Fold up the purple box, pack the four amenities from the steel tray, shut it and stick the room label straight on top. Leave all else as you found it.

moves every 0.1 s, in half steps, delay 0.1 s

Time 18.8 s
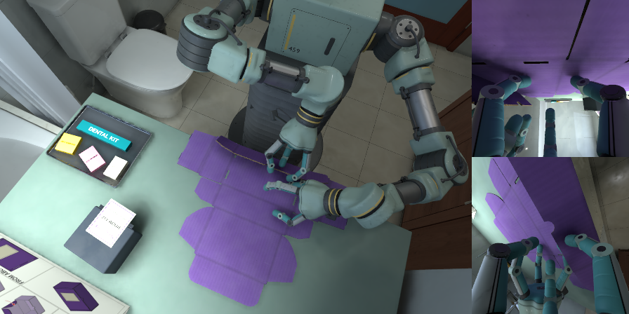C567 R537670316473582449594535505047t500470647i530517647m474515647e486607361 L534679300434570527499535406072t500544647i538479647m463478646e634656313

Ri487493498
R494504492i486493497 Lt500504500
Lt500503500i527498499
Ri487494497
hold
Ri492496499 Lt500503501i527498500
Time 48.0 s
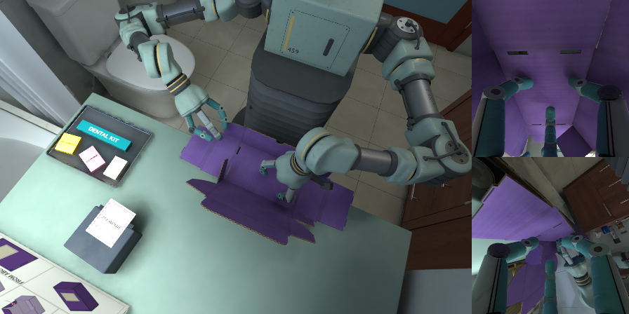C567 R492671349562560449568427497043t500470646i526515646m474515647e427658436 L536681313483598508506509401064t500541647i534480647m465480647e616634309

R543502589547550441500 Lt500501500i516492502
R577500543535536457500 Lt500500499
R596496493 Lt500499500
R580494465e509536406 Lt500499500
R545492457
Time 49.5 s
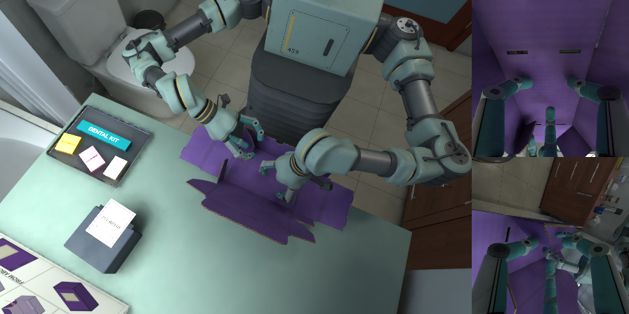C567 R521670334575563480551426457044t500470647i526515646m474515647e438660398 L536681313483598508506509401064t500539646i534479646m465480647e616634309

hold
R506500502
Li517493502
hold
Lt500501500
hold
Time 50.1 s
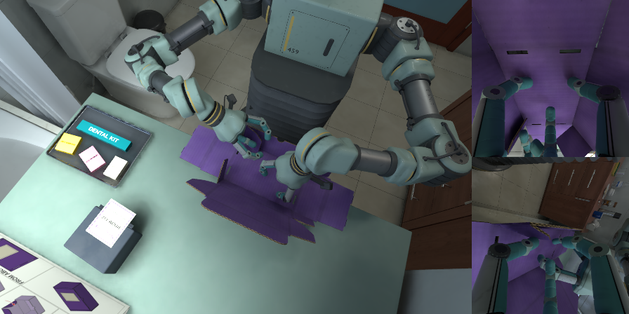C567 R522670334575563481552426457043t500471646i526515646m474515647e439661397 L536681313483598508506509401064t500540647i535480646m465480647e616634309

hold
Li517493503
hold
R500498500 Lt500501500
R482494494496502500500t500499501 Lt500501500
R460488489490506502500
R432486499480514504500 Li517493502
R416486513472522504500t500499500
R416490523470522504500
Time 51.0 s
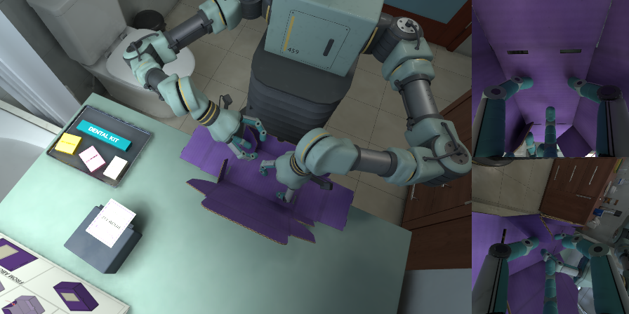C567 R515669333574563475551424460044t500470647i526515646m474515647e435660404 L536681313483598508506510401064t500540647i534480647m465480647e616634309

R426490523474518504500t500500499
R452492517482512504500
Li517492502
hold
hold
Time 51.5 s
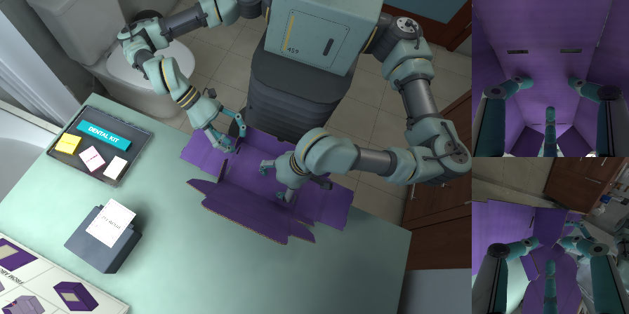C567 R504668336569560459549420466044t500470646i526515646m474515647e431660416 L536681313483598508506509401064t500540647i535480647m465480647e616634309

hold
hold
Li518492502
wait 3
R470502522498496498500t500496500i503502500m496502500
R437506545496492496500
R405510563494490496500i503502500m497502500
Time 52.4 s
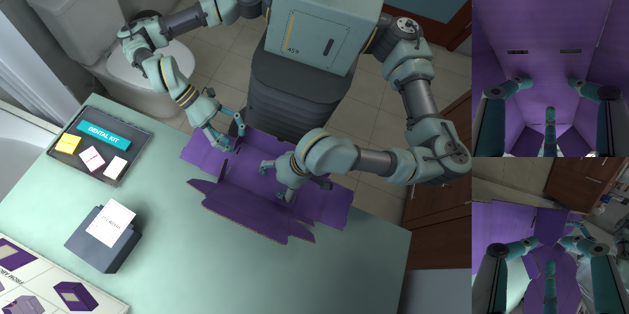C567 R498669340570559459549419467050t500466646i528516647m471516647e430660420 L536681313483598508506510401064t500540647i534480647m465480647e616634309

R393510572494488496500
R391512572494488496500
R395520570494488496500 Lt500500501
R411540559494488494500
R429560549494488496500
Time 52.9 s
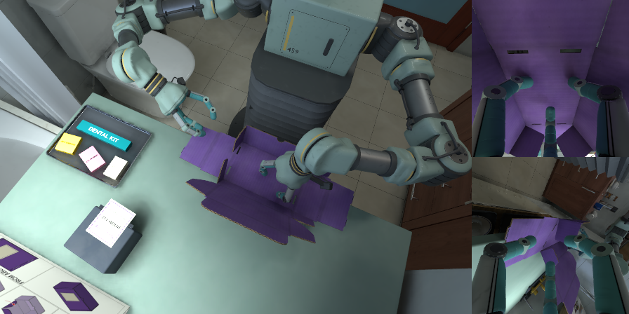C567 R479672352574555462548417474052t500466646i529517647m471517647e426657441 L536681313483598508506509401064t500540647i535480647m465480647e616634309

R456568531496490496500 Lt500500499
R482560514
R528538490
R564510471
R568464467 Lt500500501
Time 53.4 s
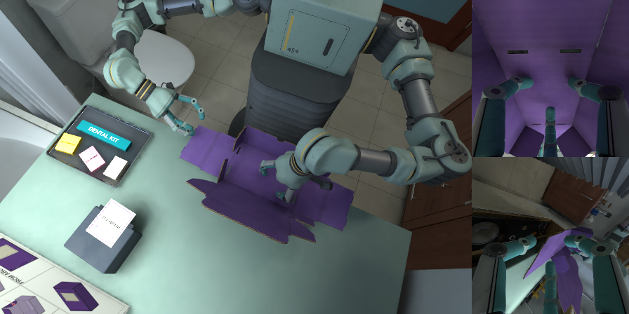C567 R479682353577553465548415477052t500466646i529517647m471517647e427660444 L536681313483598508506510401064t500540646i535480647m465480647e616634309

R548422471
R528392474
R524382470 Li518492501
R535384459
R547392451
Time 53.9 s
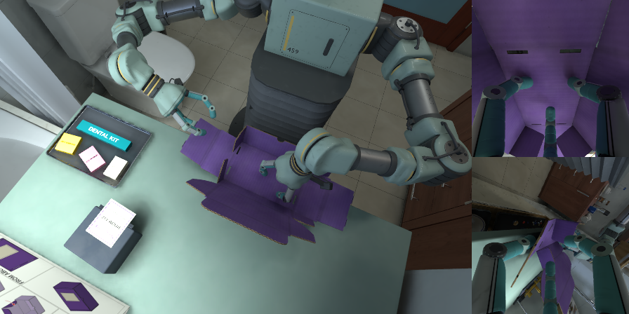C567 R484665348577553465548415477053t500465647i529517647m471517647e427657433 L536681313483598508506509401064t500540647i535480646m465480647e616634309

R557406449t500502500
R561422449
R565438449
R569448447t500502500
R577460449 Lt500501500
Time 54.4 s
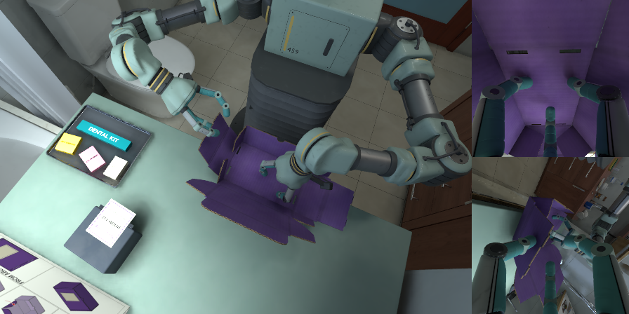C567 R497649337577553465548415477052t500466647i529517647m471517647e429653416 L536681313483598508506509401064t500539647i535479646m465480647e616634309

R583470451 Li518493502
R587484455
R585492461
R564498473
R540498485
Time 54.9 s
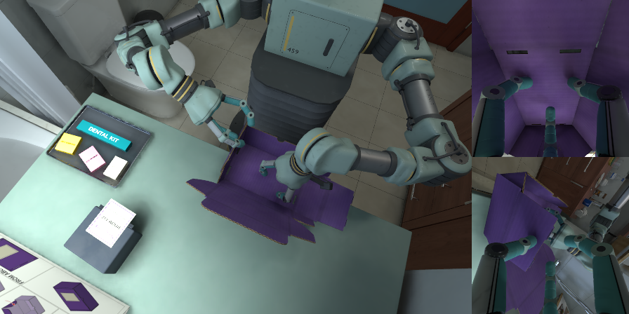C567 R511647329577553465548415477052t500466647i529517647m471517647e435652401 L536681313483598508506509401064t500540646i535480646m465480647e616634309

hold
R502498502t500501499
R470498514 Lt500501500
R436500531
R411506547 Li518493503
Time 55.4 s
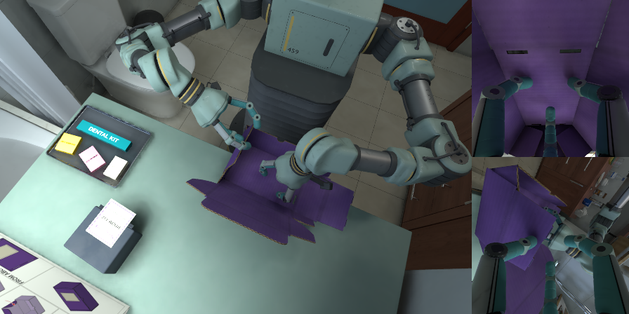C567 R509647330577553464548415477051t500467646i529517647m471517647e434652403 L536681313483598508506509401064t500540646i535480646m465480647e616634309

R401514559
R401510565t500499501
R401502567
R405504567
R411514563
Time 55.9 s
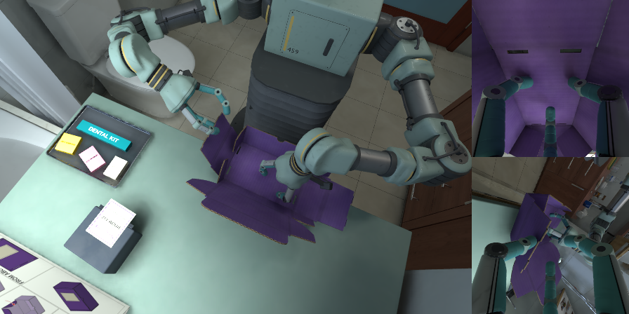C567 R489649342577553464548415477052t500466647i529517647m471517647e428652422 L536681313483598508506510401064t500540646i535480647m465480647e616634309

R439516547
R466512526
hold
hold
R502498500 Lt500500501
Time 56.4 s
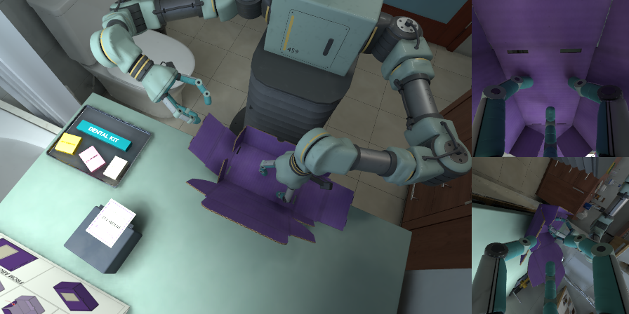C567 R481651348577553465548415477052t500466647i529517647m471517647e426651431 L536681313483598509506510401064t500540646i535480647m465480647e616634309

hold
R506492498498496504500t500496500i503502500m497502500 L506510504i517492502
R522470482494480522500t500494500i505503500m495503500 L506474504
R544448465489460542500 L506432504
R575452447485444560500t500497500 L508388506
R599472439483436568500 L514362508t500494499i503498498m504502499
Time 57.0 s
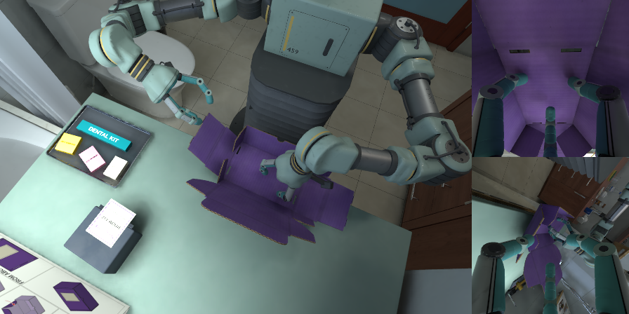C567 R485646344573564474564423490063t500461647i534519647m466520647e428645417 L536674313483598508507510401076t500540647i550473649m465480647e616629309

R615500436481434572500 L544378503500500504500t500493499i497500498m505503500
R621520436481434572500 L578408493500498508500t500494499i494502498
R621538438481434572500 L608440476502494526500t500495500i491504499m504502500
R619550438481434572500 L623466462507490548500t500496500i490505500m505502500
R611566442481434568500 L627490450509488564500i489506500m504502500
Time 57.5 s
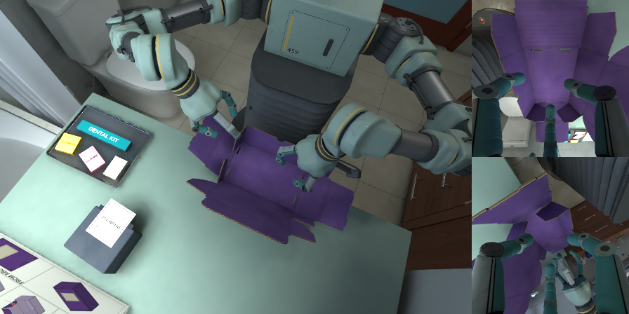C567 R504650333547588490586457528063t500460647i534520647m466520647e443628387 L547657312476597508507510401061t500532646i543475647m471483647e632623312

R597580447483440564500 L621512438509486572500i490506500
R571602459487456546500 L597538429507484574500i490506500
R544620469 L569562419507484574500i496502500m501501500
R520622484 L537582415507484570500t500494498i494503498m508505497
R504610494 L511592412507484562500t500499500i497502500m499500500
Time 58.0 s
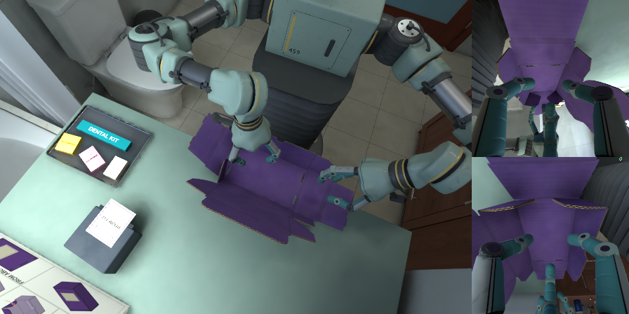C567 R520671323517598492581491558063t500460647i534520647m466520647e457627372 L566664297430571510509522403045t500529646i530482646m476486646e664647323

R500580500 L485588410505488544500i496502500m498499500
R500554504 L469578414i500500501m497498501
R500534504 L467552438t500502500i498501500m498499500
R500524504 Lt500501500
R500520504
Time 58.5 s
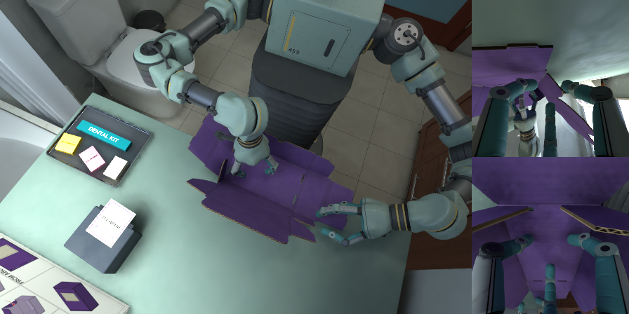C567 R520681323517598491581491558063t500461647i534520646m466520647e456634372 L562677282417556507509526404045t500530646i527484646m474485646e662659324

R500520502 L496502498
R500520502
Ri501500502
Ri501500502
hold
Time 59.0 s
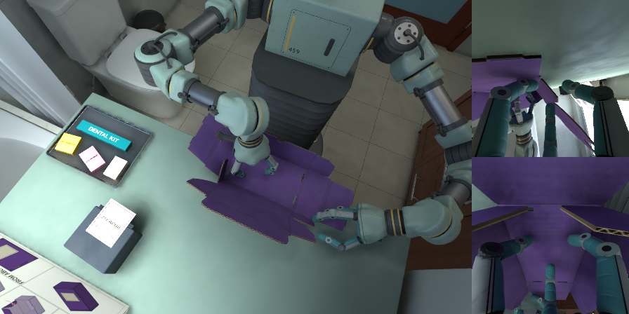C567 R520682323516598492581492558063t500461646i534520645m466520647e457634372 L561678282417556507509525404044t500530646i526485646m474485646e661660324

hold
Rt500499501
Ri501500503
L498498500
hold
hold
Rt500499500i502500502
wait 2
L460494525
Rt500499501i502501503 L429492545
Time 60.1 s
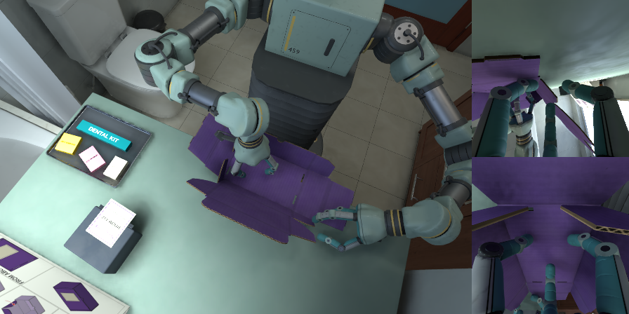C567 R520681323516598492581491558063t500460646i534520646m466520647e457634372 L561678282417556507509525404044t500530646i526485646m474485646e661660323

L427488551
Rt500499501i503501503 L455486543500498498500
L489474546506488492500
L503462560514478482500
L493454578518474474500
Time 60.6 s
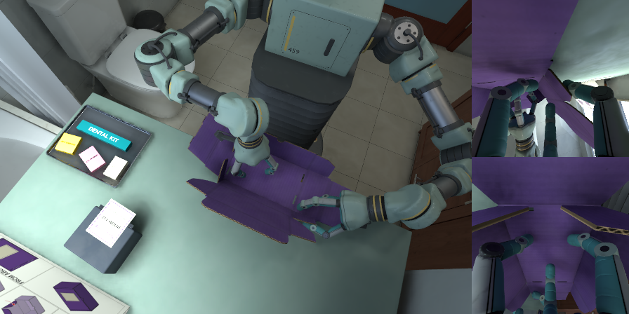C567 R520681323516598493581491558063t500460647i534520647m466520647e457634372 L553674293420560504517528406045t500531647i526485646m474485646e659659322

L469456586520474470500
Rt500498500 L439468577520474472500t500498500
L415482559518472474500
Ri504502502 L400500531514472480500
L400514509510476484500t500496499
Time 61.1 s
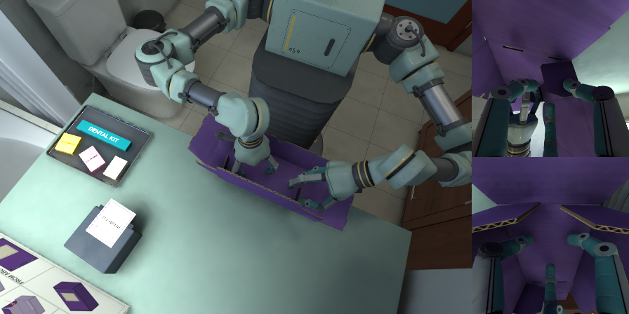C567 R520681323516598493581491558063t500460646i534519647m466520647e457634372 L543670304431572499537534413046t500532647i526485646m474485646e648650316

L424518497506482490500
L454512495
hold
Rt500498501
Ri505502502
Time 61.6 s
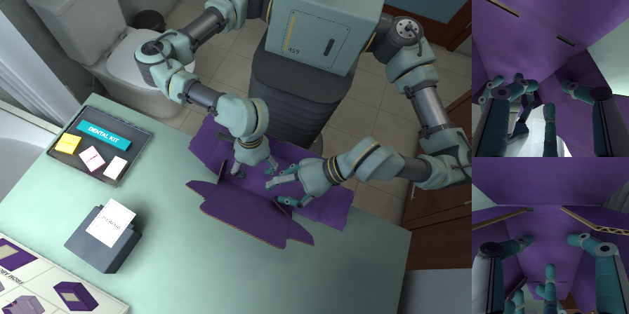C567 R520681323516598493581491558063t500460646i534520646m466520647e457634372 L533672303434575495545534417043t500528646i526485646m474485646e638650312

Lt500501500
hold
hold
Rt500498501 Lt500501501
Ri505502503
Lt500502501
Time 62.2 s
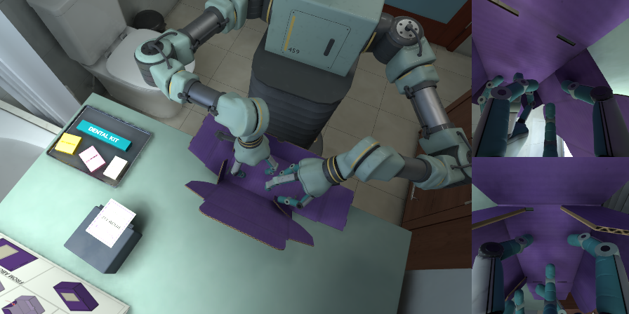C567 R520681323516598492581491558063t500460647i534520646m466520647e457634372 L533672303434575495545534417044t500529647i526485646m474485646e638650312

Ri506502503 L502498502
L520490508498502502500
L544484511498506502500
L574480505494518510500
L596484495492528516500
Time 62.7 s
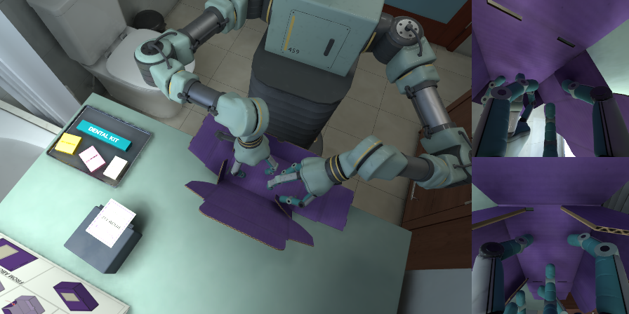C567 R520681323516598492581491558063t500460647i534520646m466520647e457634372 L538670304433574496542534416045t500530647i526485646m474485646e643650314

L596488487490528518500
L588490487494518518500
L590494497516498514500t500500499
Rt500498501i507503503 L598502507542478509500
L610506518562464505500
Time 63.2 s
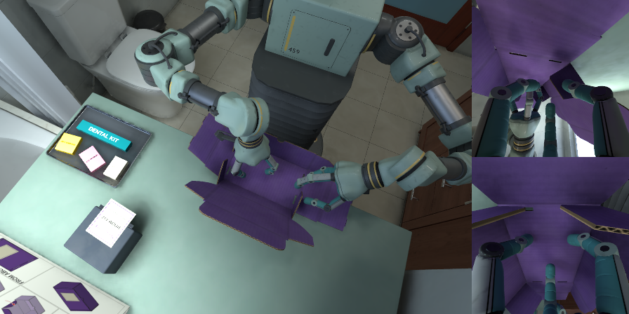C567 R520681323516598492581491558063t500460647i534520647m466520647e457634372 L555669303426567503530537412045t500530647i526485646m474485646e663653323

L612510530572458505500
Ri507503502 L605512549576456505500
Rt500497500 L593514567578456505500
L571512587578456505500
L543508599574458505500
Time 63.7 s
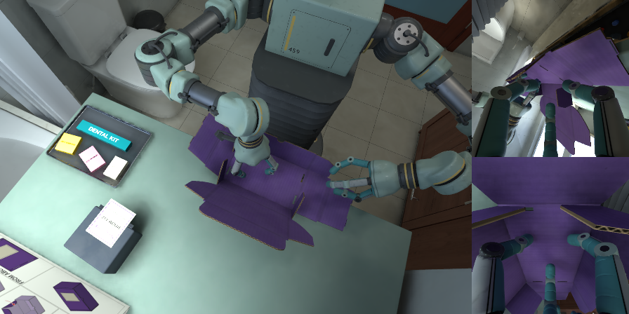C567 R520681323516598492581491558063t500460647i534520646m466520647e457634372 L575671311421560512548573451045t500530646i526485646m474485646e682653339

L485504592554468503500
L435498573532482502500
Ri508504503 L423494539
Rt500498501i508505503 L440490509
Rt500498501 L456482473504502498500
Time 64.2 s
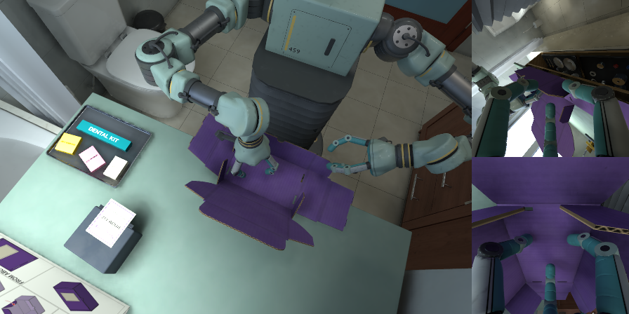C567 R520681323516598493581491558063t500460646i534520646m466520647e457634372 L569671325418555515552583482045t500530646i526485646m474485646e682654339

L455476449508506494500
L435474439514512488500
L415476449520518480500
L400482477526524476500t500498500
L396490509528526474500
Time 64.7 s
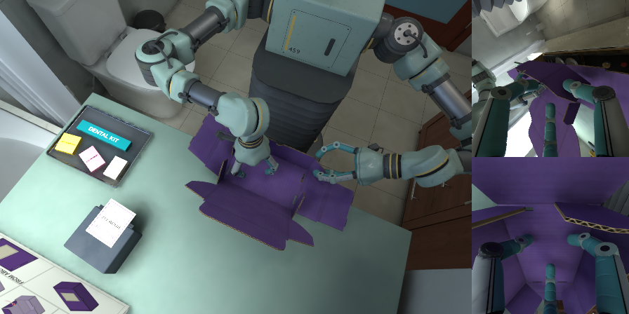C567 R520681323516598493581491558063t500460647i534520646m466520647e457634372 L558668316424559527558580486046t500532647i526485646m474485646e664656324

L409502543526526476500t500496500
L429512563522522480500
Ri509504503 L455514557516514488500t500497500
hold
Rt500496501
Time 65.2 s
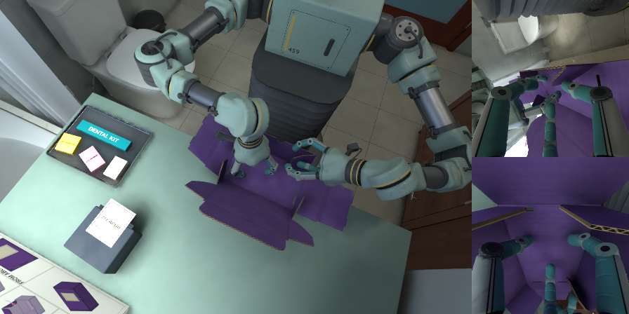C567 R520681323516598492581491558063t500461647i534520646m466520647e457634372 L545669324436563545566575488043t500528647i526485646m474485646e646656316

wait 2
Lt500501500
hold
Lt500502500
hold
Ri510505502
hold
L500498498
L508492482496498502500t500502500
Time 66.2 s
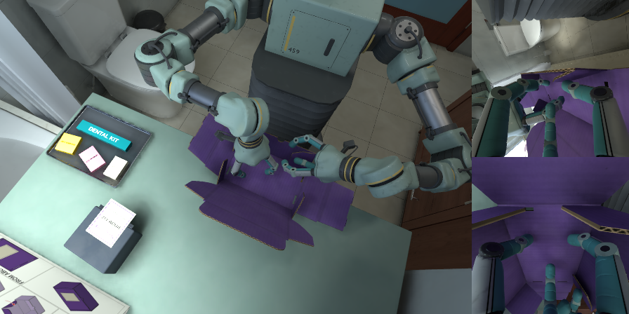C567 R520681323516598492581491558063t500460647i534520646m466520647e457634372 L545669325437562546566575489044t500529646i526485646m474485646e646656316

L519486464492494506500
L543482449484486512500
L565484445476480518500
L573486451476478518500
L565488459478482516500t500499500
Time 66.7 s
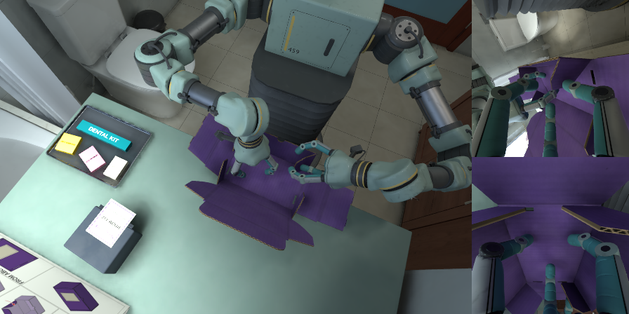C567 R520681323516598492581491558063t500461647i534520646m466520647e457634372 L551667318430561536561578487045t500531646i526485646m474485646e657655320

Rt500495501i510505503 L544492473486488510500
L522494486
Rt500496500
hold
Ri511506503
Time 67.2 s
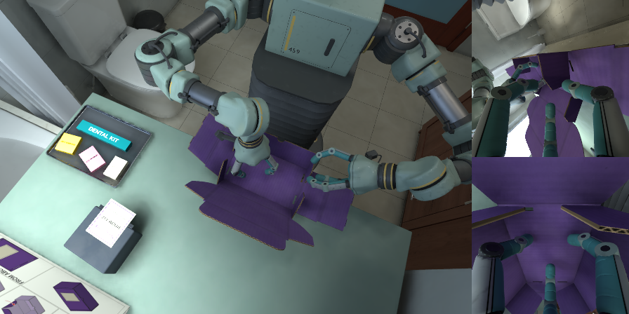C567 R520681323516598492581491558064t500460646i534520646m466520647e457634372 L558666313424559526558580485045t500530646i526485646m474485646e663655324

Rt500496501
L504500500t500504500i503498500m497498500
L536504487500504504500
L572510475500506506500
L603516463500510508500
